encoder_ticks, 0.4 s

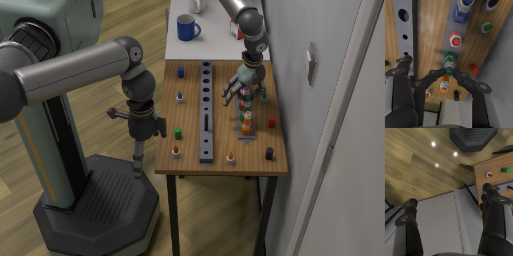R joints 139 57 -128 128 -79 23 64, 418 -301 261, 0 0 -100, 0 100 0, 126, tips 0 -75 145, 23 74 147, 0 74 147, -23 74 147. L joints 104 14 -124 72 -66 24 -10, 623 129 119, -4 0 -100, 93 37 -3, 10, tips 0 15 144, 23 -78 145, 0 -12 146, -23 -78 145. Torso joints 692. Base. Camera 734 -1008 1156, -18 66 -73, 97 25 -1
3629,2697,596,3499,1145,2306,2778,126,0,-75,145,23,74,147,0,74,147,-23,74,147,3231,2205,642,2864,1296,2317,1932,10,0,15,144,23,-78,145,0,-12,146,-23,-78,145,692,0,0,2048

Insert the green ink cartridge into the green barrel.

3629,2697,597,3500,1145,2306,2779,126,0,-75,145,23,74,147,0,74,147,-23,74,147,3244,2208,649,2877,1286,2320,1938,17,0,21,144,23,-80,144,0,-18,146,-23,-80,144,692,0,0,2048
